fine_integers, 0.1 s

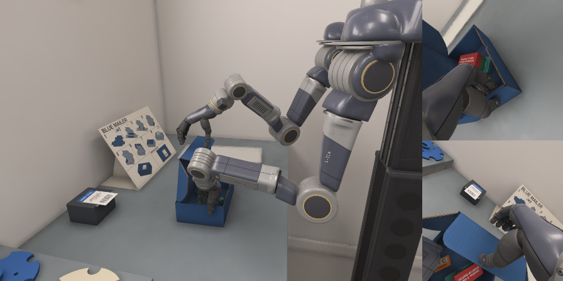R 525 34 1063, 14 2 -99, 98 12 14, 68, tips 15 5 124, 21 88 125, 4 88 125, -13 89 122, -27 88 109. L 445 120 862, 9 7 -99, -4 100 7, 4, tips 16 -36 124, 25 -54 126, 4 -55 125, -13 -54 122, -27 -52 109. Base. Camera 225 850 1388, 26 -90 -35, -96 -27 -3
52536,3422,106279,20176,22817,1675,6808,1468,488,12396,2131,8796,12504,412,8796,12547,-1262,8855,12159,-2664,8815,10911,44456,11951,86162,-614,30519,1107,386,1567,-3560,12362,2543,-5414,12580,400,-5477,12513,-1291,-5403,12154,-2680,-5230,10926,0,0,0

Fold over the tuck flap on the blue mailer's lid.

53210,3435,107818,20175,22823,1671,7254,1467,281,12495,2131,9096,12604,412,9096,12547,-1262,9155,12159,-2664,9015,10911,44400,11958,85869,-631,30562,1104,0,1667,-5260,11712,2193,-4414,12130,400,-5177,12363,-1241,-5203,12104,-2530,-5080,10876,-2,-2,2
